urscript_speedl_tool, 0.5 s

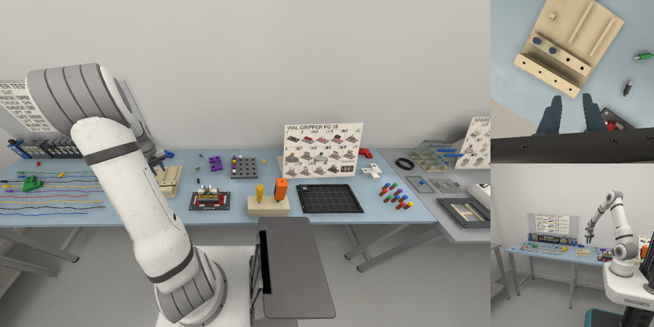R -404 571 509, -5 100 7, 75 -1 66, 28. Base. Head -90 46. Camera 738, 0 72 70, 100 0 0

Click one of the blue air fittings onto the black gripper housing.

speedl(in_tool([0.102, -0.075, 0.153, -0.14, 0.13, 1.07]), a=5)
rq_move(189)
set_base([0.000, 0.000, 0.000])
set_head([0.00, 0.00])
